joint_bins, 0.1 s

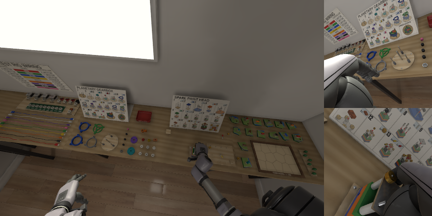R joints -29 2 94 -38 -45 61, 261 -350 50, -6 -7 -100, 77 -64 0, 52, tips 16 15 124, 24 83 126, 5 82 126, -14 82 122, -35 79 109. L joints -19 19 133 11 -76 14, 369 320 271, 0 0 -100, -100 0 0, 96, tips 15 12 123, 26 -105 124, 5 -106 125, -16 -106 122, -40 -102 103. Torso joints 762. Base. Head -28 58. Camera 221 -32 961, 47 -25 -85, -47 -88 0

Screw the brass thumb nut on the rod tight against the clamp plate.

126 130 129 133 133 126 100 128 128 128 128 128 128 128 128 128 128 128 128 128 128 128 128 128 128 128 128 128 255 128 128 128 128 128 128 128 128 128 128 128 128 128 128 128 128 128 128 128 128 128
